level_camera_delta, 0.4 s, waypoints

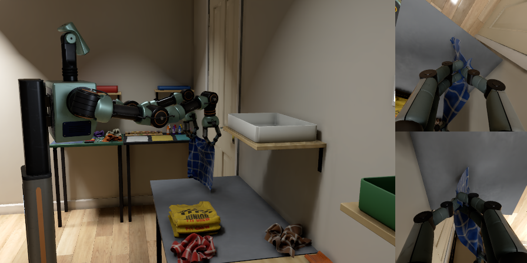R 75 383 1771, 7 99 11, -96 10 -25, 0, tips 0 -10 144, 12 1 145, -12 1 147. L -28 384 1956, 13 99 0, 73 -10 68, 0, tips 0 8 146, 12 -4 146, -12 -5 147. Base. Camera 1413, 0 18 98, 100 -1 0

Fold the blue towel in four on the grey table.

R526478506505503492500t500522487i500484491m500481489 L530478510504501492500t500474485i500519490m500521489 B500500500
